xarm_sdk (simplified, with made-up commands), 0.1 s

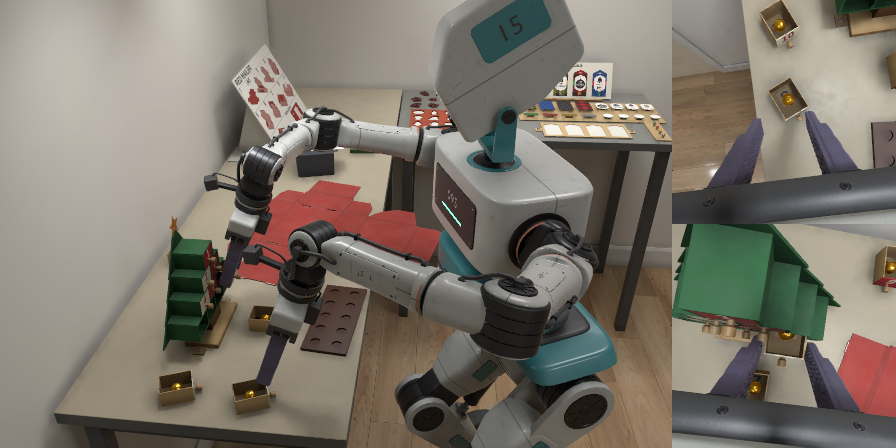R 587 -90 904, 33 -11 -94, -34 -94 -1, 56. L 544 204 905, 32 -12 -94, -35 -94 0, 56. Base. Camera 587 1027 1649, -17 -85 -50, -98 21 -3
right.set_servo_cartesian([587.3, -90.0, 904.0, -179.6, -20.1, -19.8])
right.set_gripper_position(371)
left.set_servo_cartesian([544.0, 203.9, 905.0, 179.9, -20.0, -20.3])
left.set_gripper_position(371)
base.move(0.0, 0.0, 0.0)

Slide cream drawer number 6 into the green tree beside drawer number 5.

right.set_servo_cartesian([581.3, -87.9, 904.0, -180.0, -20.2, -19.9])
right.set_gripper_position(404)
left.set_servo_cartesian([543.7, 201.8, 905.0, 179.9, -20.0, -20.3])
base.move(-0.1, 0.0, 0.0)
